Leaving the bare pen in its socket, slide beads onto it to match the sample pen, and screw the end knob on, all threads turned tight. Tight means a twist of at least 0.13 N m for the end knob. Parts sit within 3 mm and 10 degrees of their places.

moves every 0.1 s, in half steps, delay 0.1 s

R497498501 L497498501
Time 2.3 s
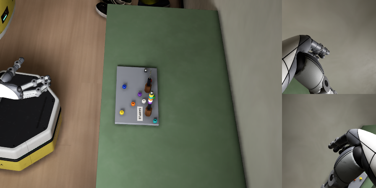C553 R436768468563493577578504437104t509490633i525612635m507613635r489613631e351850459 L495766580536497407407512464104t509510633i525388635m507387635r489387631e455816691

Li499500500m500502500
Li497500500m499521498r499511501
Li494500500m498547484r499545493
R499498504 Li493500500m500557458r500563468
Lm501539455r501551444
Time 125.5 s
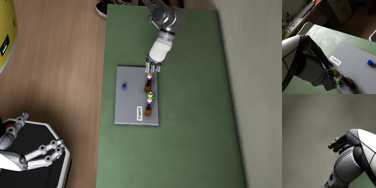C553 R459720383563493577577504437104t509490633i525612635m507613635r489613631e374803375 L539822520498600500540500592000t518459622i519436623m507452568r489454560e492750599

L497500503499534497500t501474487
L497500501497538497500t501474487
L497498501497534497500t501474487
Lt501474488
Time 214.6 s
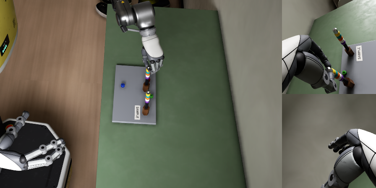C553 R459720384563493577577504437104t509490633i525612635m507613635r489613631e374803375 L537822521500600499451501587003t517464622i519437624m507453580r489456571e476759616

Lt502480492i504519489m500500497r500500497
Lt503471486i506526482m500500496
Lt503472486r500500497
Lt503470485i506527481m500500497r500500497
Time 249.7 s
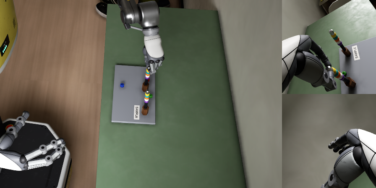C553 R459720384563493577577504437104t509490633i525612635m507613635r489613631e374803375 L537822521500600499465501594001t518460622i519436624m507451567r489453560e481749615

L497498501500510500500t501486494
L497498501500516500500t501486494
L500498500500512500500t501486494
L498498499t501483493i502517491r500500501
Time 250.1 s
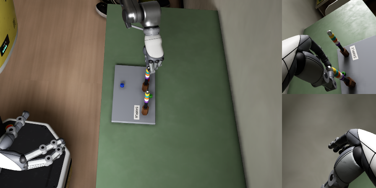C553 R459720384563493577577504437104t509490633i525612635m507613635r489613631e374803375 L537822521500600499471501596001t518460622i519436624m507451567r489453560e481748615

Lt501480491i503520488
Lt501481491i504519489
L497498501500502500500t501486494i503514492r500500499
L497498501500510500500t501485494i502516492
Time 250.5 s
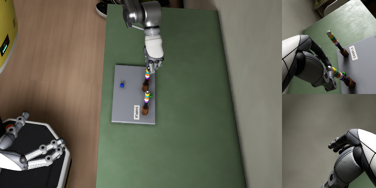C553 R459720384563493577577504437104t509490633i525612635m507613635r489613631e374803375 L537822521500600499473501596001t518460622i520436624m507451567r489453560e482748614

L499498502500516500500t501482492i503519490
L500498500500512500500t501486495i503514493
Lt501486494
Lt501483493i503517491r500500501
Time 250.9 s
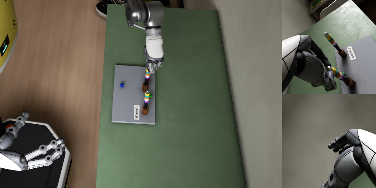C553 R459720384563493577577504437104t509490633i525612635m507613635r489613631e374803375 L537822521500600500480501598001t518460623i519436624m507451567r489454559e483747613

L497498501t502480491i503520489
Lt501481492i504519490
L497498501500502500500t501486494i503514492r500499499
L497498501500510500500t501486494
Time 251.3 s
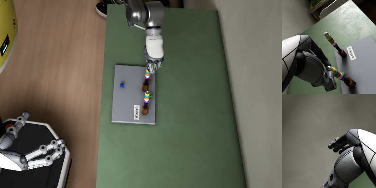C553 R459720384563493577577504437104t509490633i525612635m507613635r489613631e374803375 L537822521500600500480500598001t518461623i519436624m507451567r489453560e483747613

L497498501500516500500t501486494
L497498501500512500500t501486494i503514493r500501501
Lt501484494i503515492
Lt501481492i503518490
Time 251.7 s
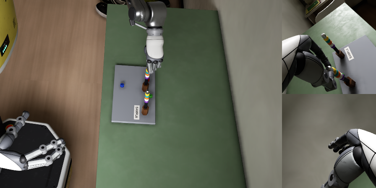C553 R459720384563493577577504437104t509490633i525612635m507613635r489613631e374803375 L537822521500600500488500599001t518461623i519436624m507451567r489453560e484746612

Lt502479490i504521488
L500498500500502500500t502474487i502524484
L500498500502516501500t503471485i500526482
L499498502502528501500t502476488i503522486r500499499
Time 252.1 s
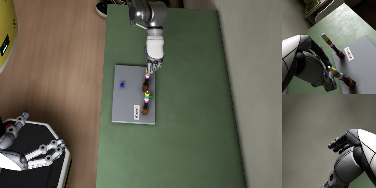C553 R459720384563493577577504437104t509490633i525612635m507613635r489613631e374803375 L537822521500600500492500600001t518461623i519437624m507451567r489454560e484746611

L497498501500522500500t502481491i503517490m500500499e511496485
Lt502479490i503519489
Lt502480491i503518490
Lt501485494i502513493
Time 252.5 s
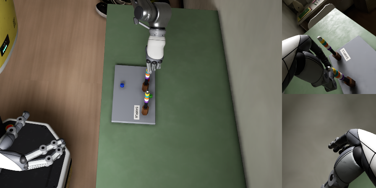C553 R459720384563493577577504437104t509490633i525612635m507613635r489613631e374803375 L537822521500600500502500600001t518461623i519437624m507451566r489453559e486746610

Lt501485494m500500501
Lt501485494
L500498500500502500500t501485494
L500498500500514500500t501485494r500501501
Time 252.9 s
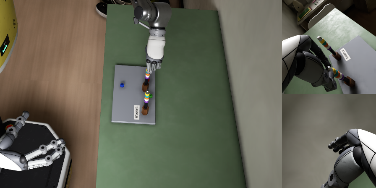C553 R459720384563493577577504437104t509490633i525612635m507613635r489613631e374803375 L537822521500600500502500600001t518461623i519437624m507451567r489453559e486746609

L497498501500526500500t501485494
L497498501500522500500t501482492i503516491
L498498499500512500500t502479490i504519489
Lt502477488i505522487
